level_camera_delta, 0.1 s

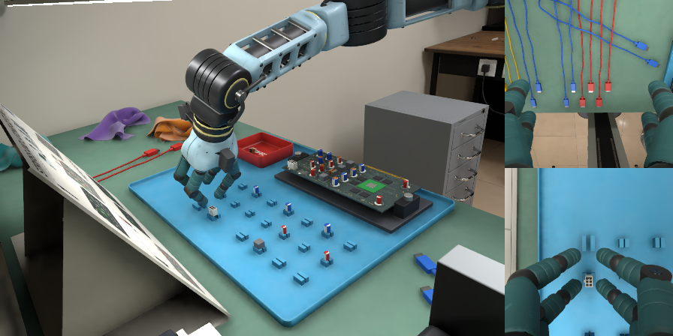R -112 322 605, -25 91 34, 80 -1 61, 14, tips 19 -15 131, 19 15 131, -19 15 131, -19 -15 131. L 303 114 264, 0 100 0, -59 0 81, 112, tips 19 66 131, 19 -66 131, -19 -66 131, -19 66 131. Base. Camera 381, -4 43 90, 100 9 0

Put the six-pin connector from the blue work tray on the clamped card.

R499505499500500501499t500500500i500500500m500500500r500500500 L500500500 B500500500
